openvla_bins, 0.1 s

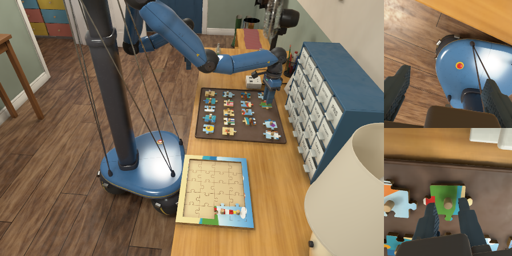R 373 -143 1268, -1 77 64, 17 63 -76, 28. L -26 -387 1546, 0 77 64, 13 64 -76, 94. Base. Camera 750, 0 -77 -64

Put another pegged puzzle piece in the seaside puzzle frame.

128 130 130 128 128 128 75 128 128 128 128 128 128 255 128 128 128
